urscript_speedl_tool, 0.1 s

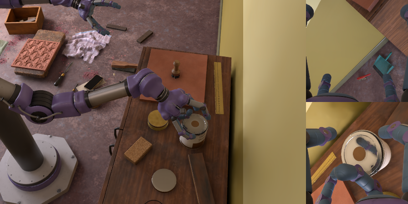R 175 1028 701, 69 71 -14, -70 70 13, 19, tips 0 -65 179, 67 0 179, 0 -25 114, -67 0 179. L -216 1058 1382, 91 32 -26, -29 6 -95, 195, tips 0 110 179, 110 0 179, 0 -110 179, -110 0 179. Camera 1960, 1 79 61, 100 -1 0

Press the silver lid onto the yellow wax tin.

speedl(in_tool([0.090, -0.018, -0.066, 0.00, 0.00, 0.00]), a=5) # right
rq_move(230) # right
set_thumb([0.000, 0.000, 0.000]) # right
set_index([0.000, 0.000, 0.000]) # right
set_middle([0.000, 0.000, 0.000]) # right
set_ring([0.000, 0.000, 0.000]) # right
speedl(in_tool([0.000, 0.000, 0.000, 0.00, 0.00, 0.00]), a=5) # left
rq_move(0) # left
set_thumb([0.000, 0.000, 0.000]) # left
set_index([0.000, 0.000, 0.000]) # left
set_middle([0.000, 0.000, 0.000]) # left
set_ring([0.000, 0.000, 0.000]) # left
